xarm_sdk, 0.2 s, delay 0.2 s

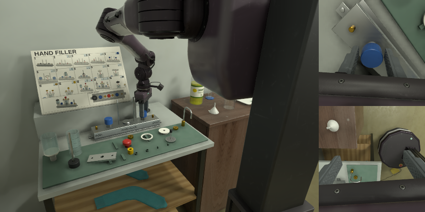R 420 -333 362, -1 0 -100, -96 -26 1, 110. L 567 149 79, 0 0 -100, -80 59 0, 45. Camera -404 382 531, 88 -28 -39, -31 -95 1
right.set_servo_cartesian([419.8, -332.9, 362.1, 179.7, 0.4, -74.8])
right.set_gripper_position(850)
left.set_servo_cartesian([567.1, 149.2, 79.2, -179.9, 0.1, -126.5])
left.set_gripper_position(348)

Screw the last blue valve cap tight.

right.set_servo_cartesian([420.0, -332.4, 362.3, 179.7, 0.3, -74.8])
left.set_servo_cartesian([571.9, 149.2, 78.7, -179.9, 0.2, -75.7])
